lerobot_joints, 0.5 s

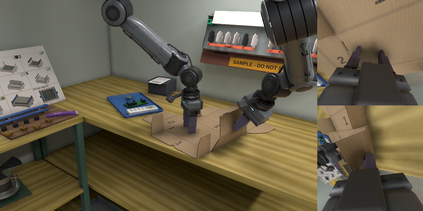R joints 6 24 -41 69 -54 -21 71, 275 -88 89, -12 55 -83, 17 -81 -56, 0. L joints -7 15 -43 70 -11 -55 35, 230 124 15, 0 0 -100, -31 -95 0, 54. Torso joints 745. Base. Camera -419 -751 512, 47 81 -35, 87 -50 0
{"right_j1.pos": 5.7, "right_j2.pos": 23.9, "right_j3.pos": -40.9, "right_j4.pos": 69.5, "right_j5.pos": -54.1, "right_j6.pos": -20.7, "right_j7.pos": 71.0, "right_grip.pos": 0, "left_j1.pos": -6.6, "left_j2.pos": 14.6, "left_j3.pos": -42.6, "left_j4.pos": 70.3, "left_j5.pos": -10.7, "left_j6.pos": -55.0, "left_j7.pos": 35.4, "left_grip.pos": 57, "t1.pos": 744.8, "forward.pos": 0.0, "left.pos": 0.0, "turn_left.pos": 0.0}

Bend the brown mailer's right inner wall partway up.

{"right_j1.pos": 4.7, "right_j2.pos": 21.3, "right_j3.pos": -42.0, "right_j4.pos": 72.4, "right_j5.pos": -52.7, "right_j6.pos": -24.3, "right_j7.pos": 73.1, "right_grip.pos": 0, "left_j1.pos": -6.1, "left_j2.pos": 14.1, "left_j3.pos": -43.1, "left_j4.pos": 68.4, "left_j5.pos": -10.3, "left_j6.pos": -53.7, "left_j7.pos": 35.1, "left_grip.pos": 57, "t1.pos": 743.9, "forward.pos": 0.0, "left.pos": 0.0, "turn_left.pos": 0.0}
